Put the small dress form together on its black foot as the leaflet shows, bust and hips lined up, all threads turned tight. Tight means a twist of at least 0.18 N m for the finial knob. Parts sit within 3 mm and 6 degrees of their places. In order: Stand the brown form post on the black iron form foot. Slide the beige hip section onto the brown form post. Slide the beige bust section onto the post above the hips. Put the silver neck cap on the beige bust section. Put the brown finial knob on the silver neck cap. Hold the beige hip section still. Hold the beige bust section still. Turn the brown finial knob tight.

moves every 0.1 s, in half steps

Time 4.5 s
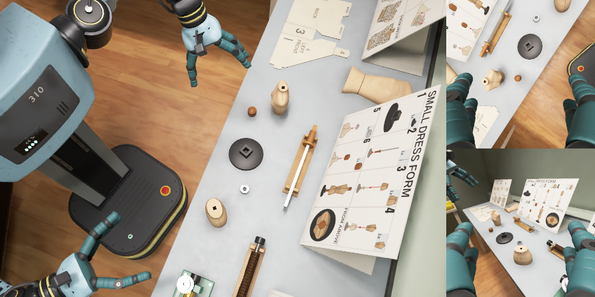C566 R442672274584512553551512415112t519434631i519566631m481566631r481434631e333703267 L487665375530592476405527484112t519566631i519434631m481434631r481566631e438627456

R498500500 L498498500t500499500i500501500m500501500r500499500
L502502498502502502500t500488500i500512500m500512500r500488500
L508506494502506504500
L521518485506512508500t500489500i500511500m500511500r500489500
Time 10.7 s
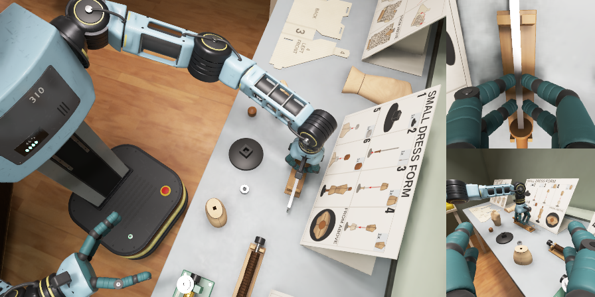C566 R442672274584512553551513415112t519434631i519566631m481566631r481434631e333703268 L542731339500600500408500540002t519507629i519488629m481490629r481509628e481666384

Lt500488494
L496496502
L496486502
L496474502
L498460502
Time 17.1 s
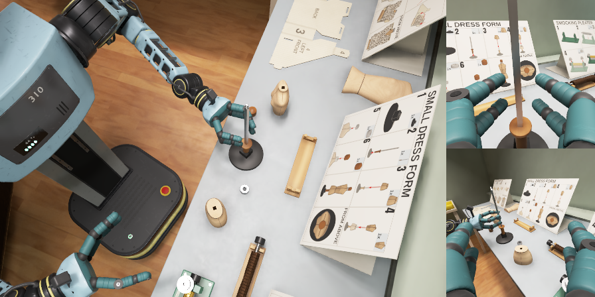C566 R442672274584512553551513415112t519434631i519566631m481566631r481434631e333703267 L502703349571501429429505429047t519531631i519468631m481470631r481529631e411689443

Lt500524500i500476500m500475500r500526500
hold
Lr500506499
hold
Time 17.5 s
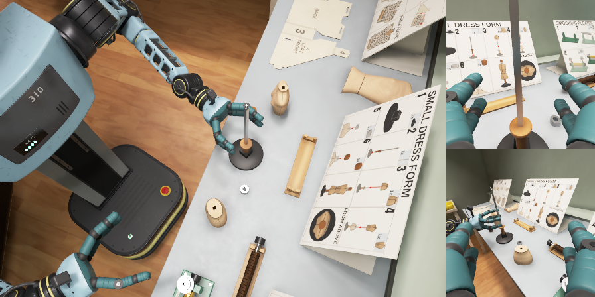C566 R442672274584512553551513415112t519434631i519566631m481566631r481434631e333703267 L502703349571501429429505429093t519554631i519446631m481446631r481553631e411689443

L496498504
L487498513
L476500526
L458500541
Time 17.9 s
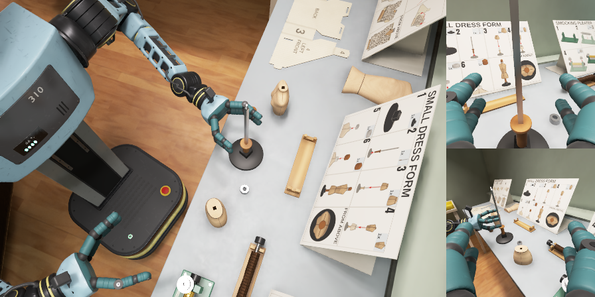C566 R442672274584512553551513415112t519434631i519566631m481566631r481434631e333703267 L500703351571501429429505429094t519555631i519445631m481445631r481555631e412685446

L446502541
L439504526500500502500
L436512494500500508500
L429524460503502514500
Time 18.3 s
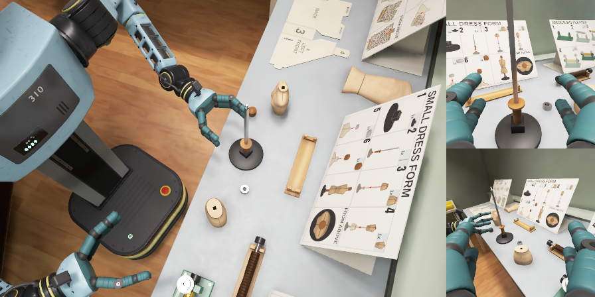C566 R442672274584512553551513415112t519434631i519566631m481566631r481434631e333703267 L490704356571503429429504429094t519555631i519445631m481445631r481555631e408676452

L430528432507514522500
L435528416514532531500
L442524409524550537500e432580402
L452522409535560540500
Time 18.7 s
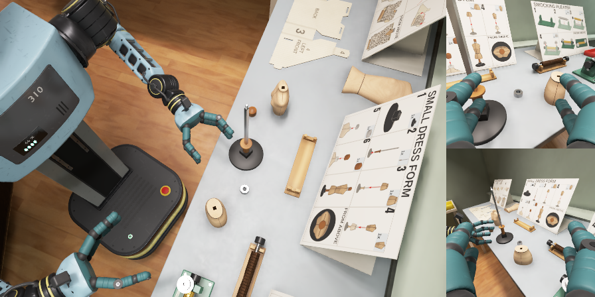C566 R442672274584512553551513415112t519434631i519566631m481566631r481434631e333703267 L479710343559518421420497440094t519555631i519445631m481445631r481555631e393687439

L467522414546556535500
L479524419554544525500
L492526428553528513500
L502526438540516503500
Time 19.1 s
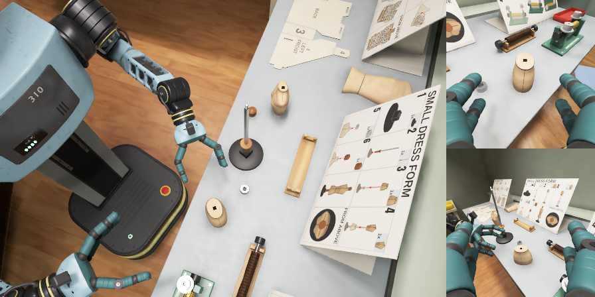C566 R442672274584512552551513415112t519434631i519566631m481566631r481434631e333703267 L474715328530548418407496463094t519555631i519445631m481445631r481555631e403701426

L507524449524508500500
L507522459
L506518474
L503510486
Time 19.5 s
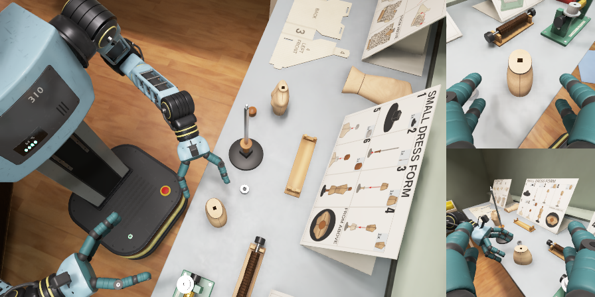C566 R442672274584512553551513415112t519434631i519566631m481566631r481434631e333703267 L475719320528557422406500466094t519555631i519445631m481445631r481555631e411706418

hold
hold
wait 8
L500500504
hold
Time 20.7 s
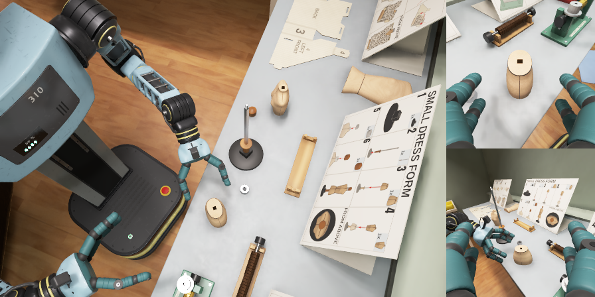C566 R442672274584512553551513415112t519434631i519566631m481566631r481434631e333703267 L475720319527557422406500467094t519555631i519445631m481445631r481555631e411706418

hold
hold
L503506492t500495500i500504500m500506500r500495500
L507514480
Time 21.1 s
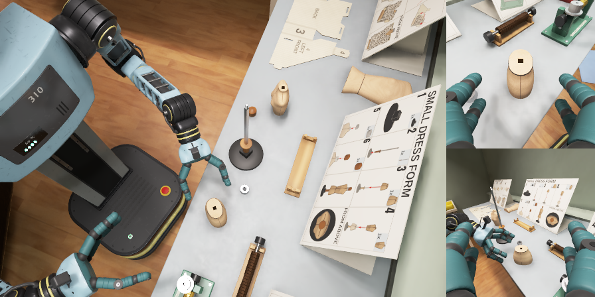C566 R442672274584512553551513415112t519434631i519566631m481566631r481434631e333703267 L476720319527557422406500466091t519553631i519446631m481447631r481554631e412706418

L512522467t500495500i500505500r500495500
L513526459502498500500t500495500i500505500m500506500r500495500e509516459
L514528461t500495500i500505500m500506500r500495500e507514459
L510526465t500495500i500505500m500506500r500495500e508512463
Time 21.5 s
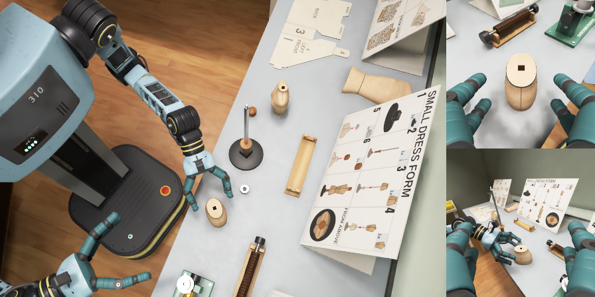C566 R442672274584512553551513415112t519434631i519566631m481566631r481434631e333703267 L478725312528557423406500466080t519547631i519451631m481454631r481548631e414709412

L510522469t500495500i500505500m500506500r500495500e508508471
L508520471t500495500i500505500m500506500r500495500
L509516477t500495500i500505500m500506500r500495500
L507512484t500495500i500505500m500506500r500495500
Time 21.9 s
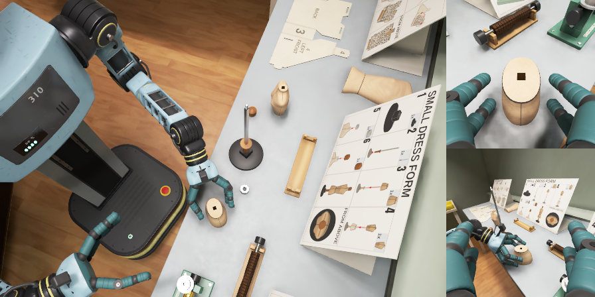C566 R442672274584512553551513415112t519434631i519566631m481566631r481434631e333703267 L480729307528558423406500466069t519541631i519456631m481460631r481543631e415710407

L503508490t500495500i500505500m500506500r500495500
L500502496t500495500i500505500m500505500r500495500
Lt500495500i500505500m500505500r500495500
Lt500495500i500505500m500505500r500495500
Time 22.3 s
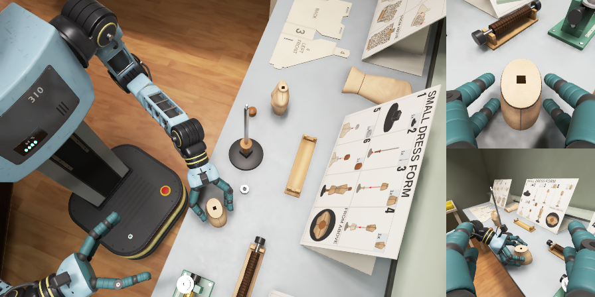C566 R442672274584512553551513415112t519434631i519566631m481566631r481434631e333703267 L480729306528558423406500466058t519535631i519462631m481465631r481538631e416710406

Lt500495500i500505500m500505500r500495500
Lt500495500i500505500m500505500r500495500
Lt500495500i500505500m500499500r500495500
Lt500495500i500505500r500500501
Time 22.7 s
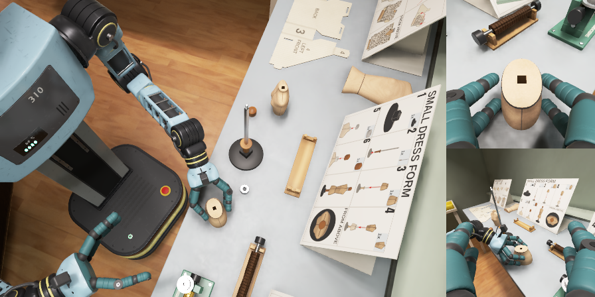C566 R442672274584512553551513415112t519434631i519566631m481566631r481434631e333703267 L480729306528558423406500466047t519530631i519467631m481467631r481534631e416710406

Lt500498500i500505500r500501500
Lt500501500i500505500r500501500
Li500505500
Li500505500
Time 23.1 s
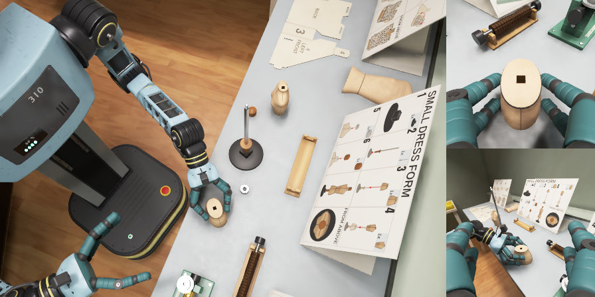C566 R442672274584512553551513415112t519434631i519566631m481566631r481434631e333703267 L480729306528558423406500466043t519530631i519471631m481466631r481535631e416710406

Lt500497499i500504499m500504499r500496499
Lt500492498i500510497m500511498r500489498
Lt500488497i500516495m500517497r500482497
Lt500488498i500517495m500517497
Lt500489498
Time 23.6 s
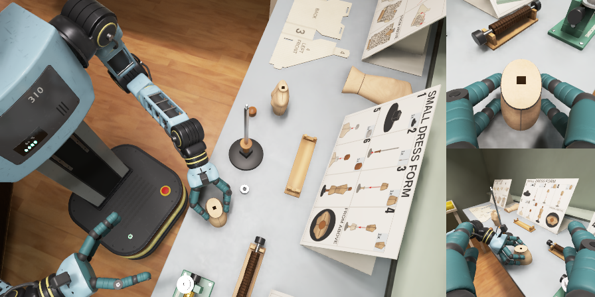C566 R442672274584512553551513415112t519434631i519566631m481566631r481434631e333703267 L480729306528558423406500466038t519528630i519473631m481468630r481533631e416710406

Lr500484497
hold
L500488502
L498474502
L498452502498502498500
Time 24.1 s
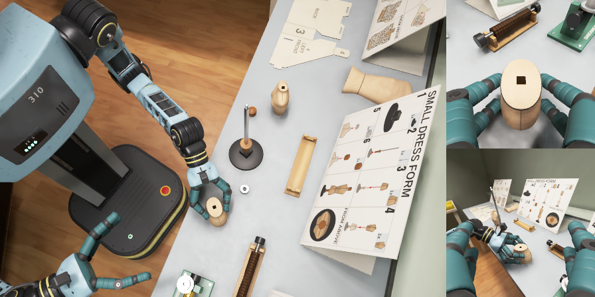C566 R442672274584512553551513415112t519434631i519566631m481566631r481434631e333703267 L480727306528558423406500466038t519528630i519473631m481468630r481533631e416710406

L494432502498506498500e518502495
L488410503500520500500e542500495
L482392503500534500500e568496496
L474374502500548500500e598488490
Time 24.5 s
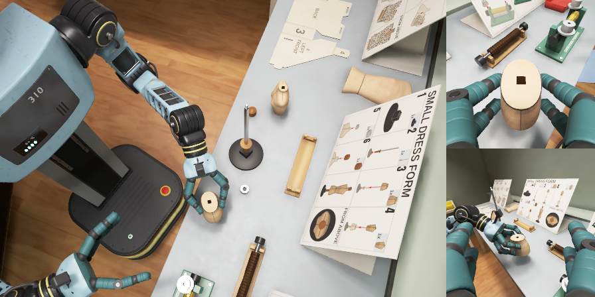C566 R442672274584512553551513415112t519434631i519566631m481566631r481434631e333703267 L478711306519557420403500478038t519528630i519473631m481468631r481533631e422710405

L468360502500558500500e617482479
L464352502500564500500e628472460
L464348504500566498500e633460444
L464346502500566498500e630446428
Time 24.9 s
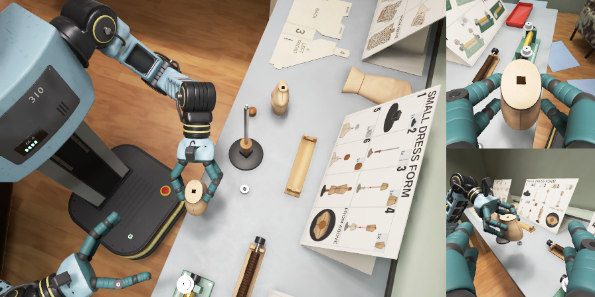C566 R442672274584512552551513415112t519434631i519566631m481566631r481434631e333703267 L472686306489557419401501514038t519528630i519473631m481468631r481533631e442706400

L462346502500566500500e638422435
L462346502500566500500e641398451
L464352502502566500500e634378464
L468366504500558500500e610376471
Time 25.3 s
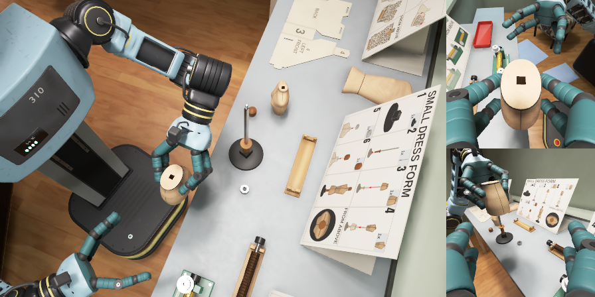C566 R442672274584512552551513415112t519434631i519566631m481566631r481434631e333703267 L465661306460559430413501550038t519528630i519473631m481468631r481533631e466691391

L472384504500550500500e583388477
L478414503498536502500e553418483
L486440503498524502500e533442488
L492468502e516468495
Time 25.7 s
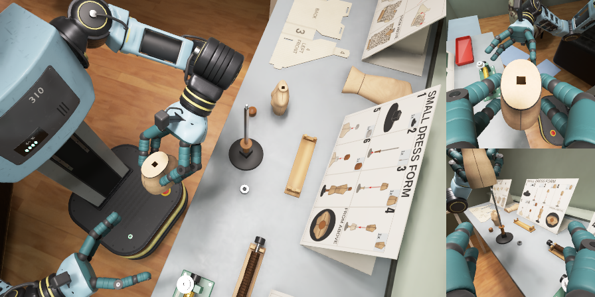C566 R442672274584512553551513415112t519434631i519566631m481566631r481434631e333703268 L461647307446559439426501567038t519528630i519473631m481468631r481533631e478674387

hold
hold
L498498500
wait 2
B501506500
